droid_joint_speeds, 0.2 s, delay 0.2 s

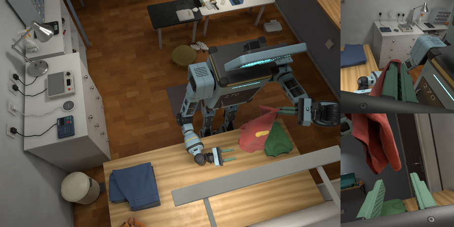R joints 15 17 -5 91 124 -74 -88, 414 -130 1021, 15 94 31, 99 -16 1, 43. L joints 102 1 -21 65 117 -103 -28, 376 -19 1497, -46 -81 -36, -87 49 0, 2. Torso joints 517. Base. Camera 705 -596 2414, -42 10 -90, 24 97 -1

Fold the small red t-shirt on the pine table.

[-0.06, -0.20, 0.04, 0.02, 0.17, -0.05, -0.11, 0.61, 0.13, -0.02, 0.05, -0.08, 0.02, 0.01, 0.05, 1.00, 0.000, 0.000, 0.000, 0.00]
